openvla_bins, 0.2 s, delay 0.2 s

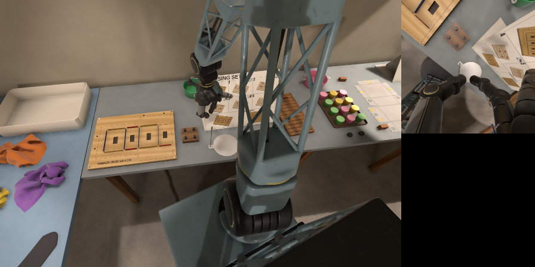R 38 -97 880, 8 51 86, 63 -69 35, 6, tips 0 -16 176, 30 123 159, 0 14 178, -30 125 157. Base. Head -25 56. Camera 923, 0 -55 -83

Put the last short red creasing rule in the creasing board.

159 118 123 127 142 152 10 128 128 128 128 128 128 128 128 128 128 128 128 128 128 128 128 128
